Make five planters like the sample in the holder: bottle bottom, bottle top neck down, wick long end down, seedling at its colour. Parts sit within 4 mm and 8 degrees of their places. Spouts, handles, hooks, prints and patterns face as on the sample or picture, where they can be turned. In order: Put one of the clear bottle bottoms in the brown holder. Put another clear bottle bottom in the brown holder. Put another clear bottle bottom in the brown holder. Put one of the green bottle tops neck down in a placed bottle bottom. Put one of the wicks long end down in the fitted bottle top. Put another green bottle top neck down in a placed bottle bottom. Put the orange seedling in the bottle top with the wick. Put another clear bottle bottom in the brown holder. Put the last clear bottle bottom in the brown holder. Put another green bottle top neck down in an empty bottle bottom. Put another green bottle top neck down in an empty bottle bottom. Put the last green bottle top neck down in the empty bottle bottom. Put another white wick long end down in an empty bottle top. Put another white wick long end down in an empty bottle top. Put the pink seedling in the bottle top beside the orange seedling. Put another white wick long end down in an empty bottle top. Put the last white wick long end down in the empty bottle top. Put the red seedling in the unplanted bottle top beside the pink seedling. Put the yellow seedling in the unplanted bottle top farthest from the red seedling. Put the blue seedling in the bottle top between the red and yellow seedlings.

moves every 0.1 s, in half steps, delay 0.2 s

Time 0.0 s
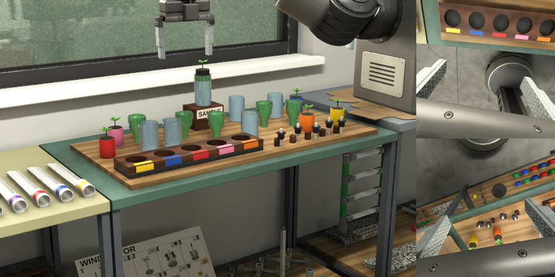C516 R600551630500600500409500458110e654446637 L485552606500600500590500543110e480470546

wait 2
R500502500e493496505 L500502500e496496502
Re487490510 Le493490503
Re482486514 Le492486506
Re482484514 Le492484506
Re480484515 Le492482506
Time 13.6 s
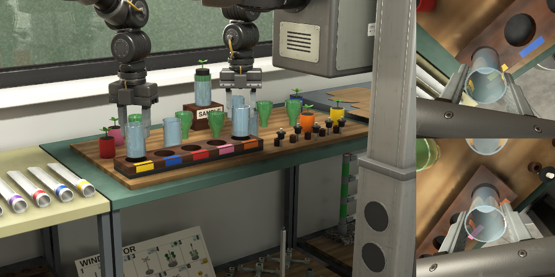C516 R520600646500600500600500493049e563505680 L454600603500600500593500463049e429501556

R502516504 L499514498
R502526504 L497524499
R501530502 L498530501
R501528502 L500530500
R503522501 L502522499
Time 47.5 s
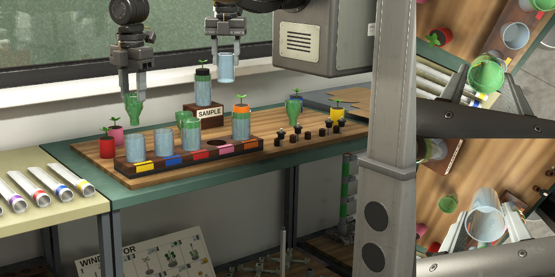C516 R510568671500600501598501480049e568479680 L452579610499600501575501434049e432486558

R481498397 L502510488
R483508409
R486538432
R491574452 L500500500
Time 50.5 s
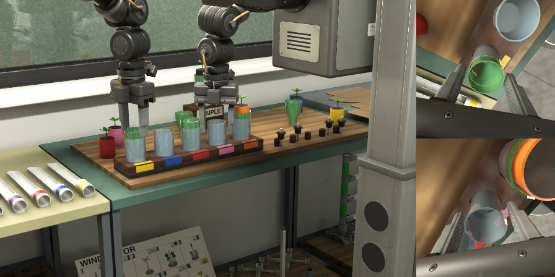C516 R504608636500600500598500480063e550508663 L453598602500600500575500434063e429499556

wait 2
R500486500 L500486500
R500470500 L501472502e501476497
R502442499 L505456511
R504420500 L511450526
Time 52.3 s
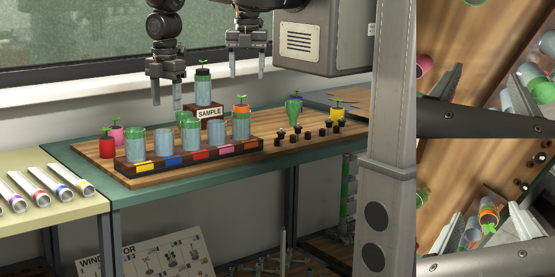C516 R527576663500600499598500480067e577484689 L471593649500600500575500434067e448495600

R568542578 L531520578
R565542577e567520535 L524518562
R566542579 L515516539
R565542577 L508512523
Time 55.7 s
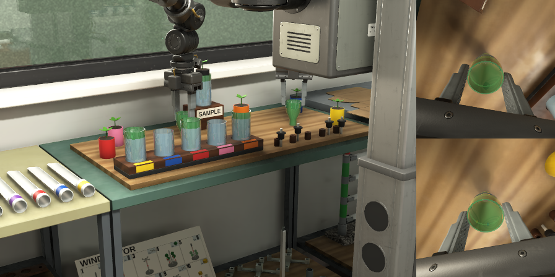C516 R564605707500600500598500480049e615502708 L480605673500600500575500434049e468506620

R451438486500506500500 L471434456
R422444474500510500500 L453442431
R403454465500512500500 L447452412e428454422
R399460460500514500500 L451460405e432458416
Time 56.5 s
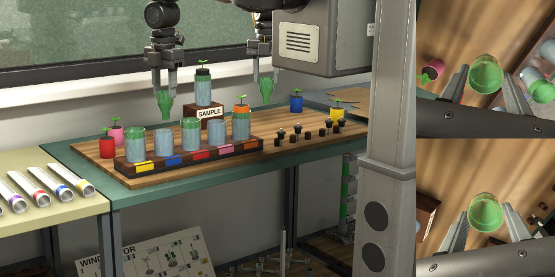C516 R540586698500600500595500469049e596491702 L468585650500600501575501434049e448490598

R424466428500516500500e427482451 L505474394
R428464422500514500500e428470443 L513482397
R436464416501514502500e436462440 L519496412
R445466410501516502500e440470441 L521510432
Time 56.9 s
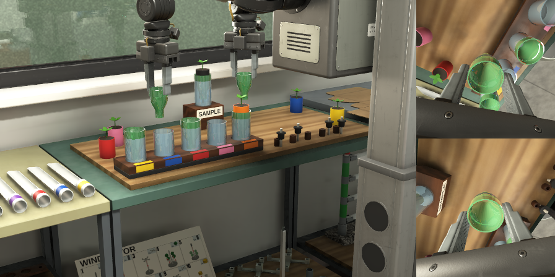C516 R523579684500600500591500458049e580489692 L467578629500600501575501434049e438485580

R453468405500516500500 L515518459
R459470404498514501500e450480443 L506518482
R465478397498514501500e455472439 L502512495
R472488399500514500500
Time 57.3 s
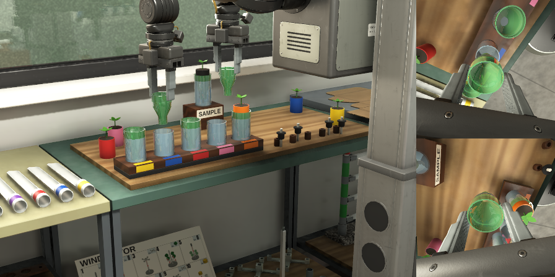C516 R511572666500600501586500449049e567483681 L470579614500600501575501434049e435485571

R481508399500514500500
R486528406500512500500
R493546431498508501500
R497552462498504501500
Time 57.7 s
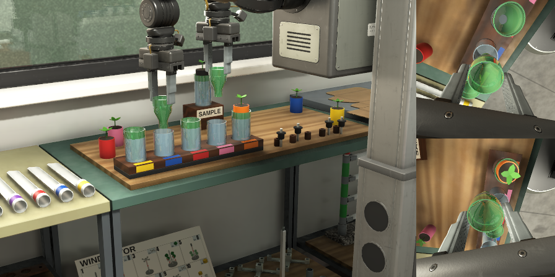C516 R505570646500600501580501440049e558480669 L470581613500600500575500434049e435487571

R499546483
R500530496 L501500502
hold
R502504499
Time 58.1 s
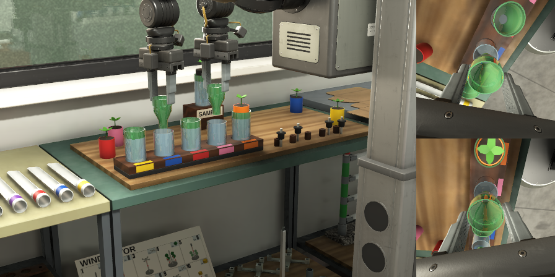C516 R503579636500600500578500437049e553488665 L470581614500600500575500434049e435486571

hold
hold
hold
R500510500 L502512499
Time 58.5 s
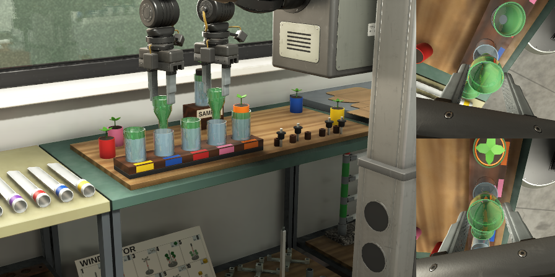C516 R504581635500600500578500437049e553489665 L470581614500600500575500434049e435487571

R500524500 L502526499
R500542500 L500542500
R499552503 L500552500
R501558502 L500556500
R501552502 L500550500
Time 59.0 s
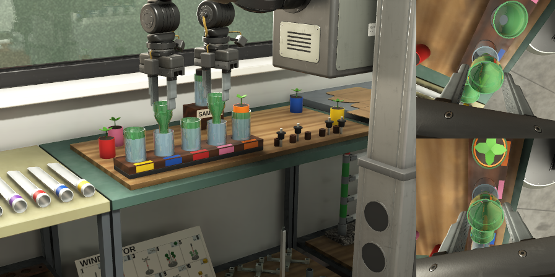C516 R504585635500600500578500437049e552492665 L470586614500600500575500434049e434490573

R502540499 L500540500e503522512
R502528499e496514495 L502528499e501512508
R502514499 L501514502e503508507
R500506500500502500514 L502506499500500500514e501508502
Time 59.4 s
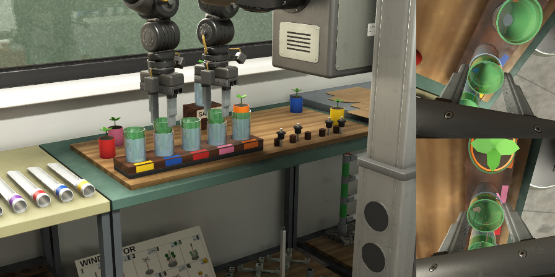C516 R503596636500600500578500437049e551500664 L470596614500600500575500434049e434497575

hold
hold
hold
hold
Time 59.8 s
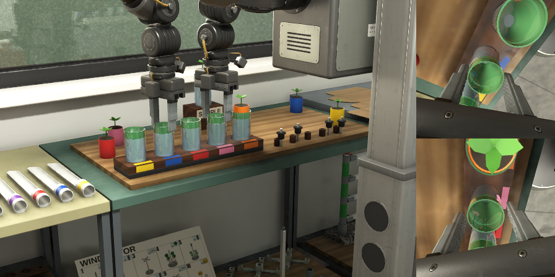C516 R504598636500600500577500436063e550501664 L470598614500600500575500434050e434499576

hold
R500484500
R503466501 L500498500
R508436503 L500486500
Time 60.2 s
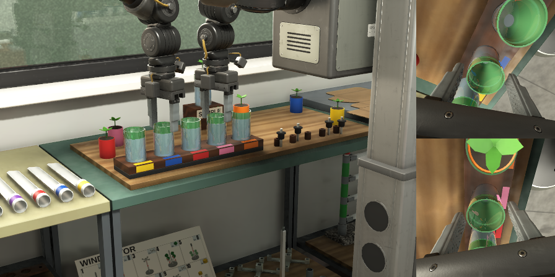C516 R504598636500600500577500436063e550501664 L470598614500600500575500434063e434499576

R519414509 L503468501
R546414522502502499500 L514446507
R573430534502504499500e555440559 L530432515
R595458545500506500500e568460573 L559434532500502500500
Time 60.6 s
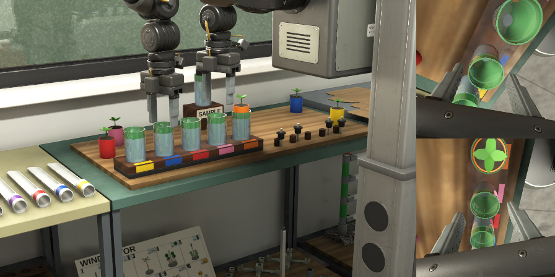C516 R506584637500600500577500436063e553493666 L470594614500600500575500434063e434497575

R604486551497508499460e574482577 L582448546498504501500
R610510554499508498460 L597464555
R607522552499508498465 L601476555499504498460
R605530549499506498500 L603486554499504498500e573484600
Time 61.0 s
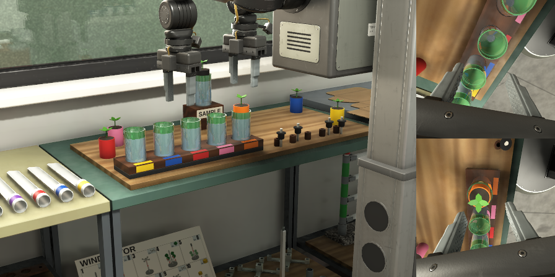C516 R525577646500600500574501433050e566484680 L483582621499600500574500432063e439487584

R605536547499506498500 L603492554500504500500e578488597
R605540547500506500500 L601496555500504500500e581492589
R604544550500508500500 L603500554500506500500
R601542549500508500500 L602500557
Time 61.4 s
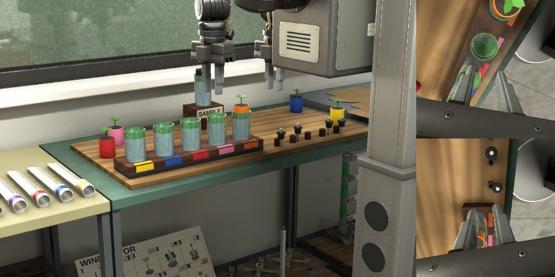C516 R546584656500600500571500430023e582488694 L504579632500600500572500430024e454484604

R600544547499506498500e594532543 L601502555502504499500
R600544547501506497500 L601502555501504497500
R600544547502506499500 L601502553502504499500
R601544549500508500500 L603506554500504500500
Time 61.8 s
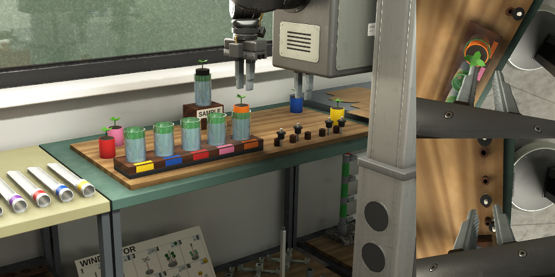C516 R567593666500600500567500426023e602495704 L525579643500600500570500428023e472484620

R597540546500508500500 L603512554500504500500e604512545
R586536540500506500500 L599528554500504500500e601522540
R568528532500504500500 L588544550502504499500e592536533
R544520523 L573566539502504499500e583554528
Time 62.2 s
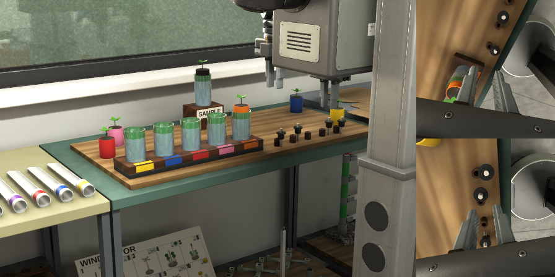C516 R588601675500600500564500423023e625503710 L546582654500600499568500426023e493487631

R528512514 L554582529e569562521
R511506506 L534584518
R503502503502502499500 L517574510
L503552503e506548504
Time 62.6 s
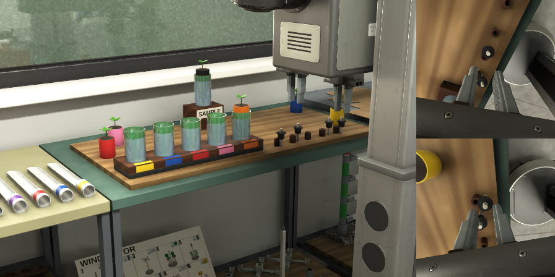C516 R596605679500600500563500422023e640507710 L560595662500600499566500425023e511496637

R499498498 L500532500e499538503
L498514501
hold
L500500500
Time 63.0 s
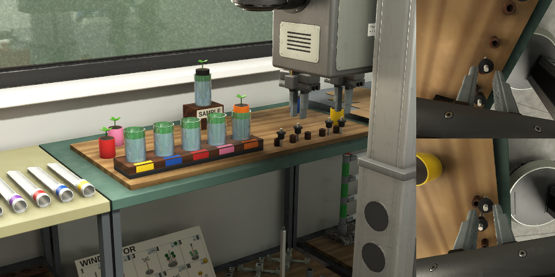C516 R597605679500600501562500421023e640507710 L562605663500600500566500425023e514506638

hold
L499500498
R497504499 L499502498
R497510499 L499510498
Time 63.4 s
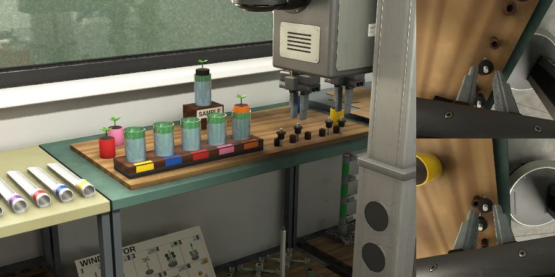C516 R597605679500600501562500421023e640507710 L562605663500600500566500425023e514508638

R498518501 L499518498
R500520500 L500520500
R500518500 L500518500e499520498
R500510500 L500512500e497516497
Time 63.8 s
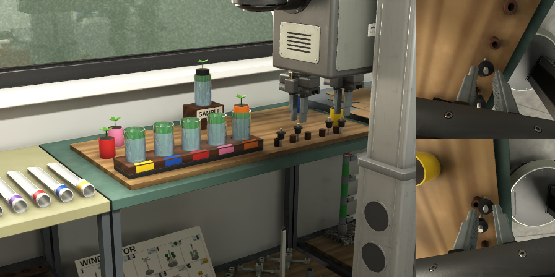C516 R596608679500600500562500421023e639508710 L562608662500600500566500425023e514509638

R499504498
hold
hold
R500500500500500500484 L500500500500502500484
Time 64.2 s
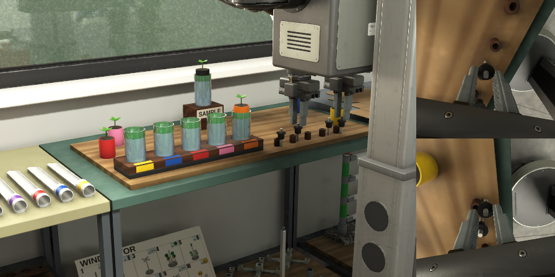C516 R596610679500600500562500421023e639510710 L562610662500600500566500425023e514512638

hold
hold
hold
hold
L499500498500498500497
